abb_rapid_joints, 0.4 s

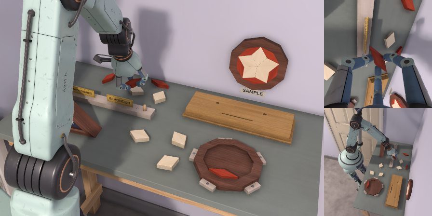R joints -24 4 122 -10 21 33, 424 190 987, 38 17 -91, 93 -7 37, 27, tips 0 -21 146, 20 11 147, -18 10 146. Torso joints 235. Base. Camera -283 -524 1621, 62 51 -59, 64 -77 1
MoveAbsJ [-23.9,4.1,122.3,-9.7,20.5,33.0], vmax, fine, tool0;
g_MoveTo 26.5;
Set_thumb [0.0,-20.6,145.9];
Set_index [19.7,11.4,146.6];
Set_middle [-17.6,10.4,145.9];
Set_torso [235.3];
Set_base [0.0,0.0,0.0];

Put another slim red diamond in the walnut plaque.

MoveAbsJ [-11.8,-0.6,127.5,-4.4,20.2,8.5], vmax, fine, tool0;
g_MoveTo 11.8;
Set_thumb [0.0,-17.1,144.0];
Set_index [11.9,6.5,143.5];
Set_middle [-12.6,10.3,144.9];
Set_base [-0.2,-0.1,0.0];
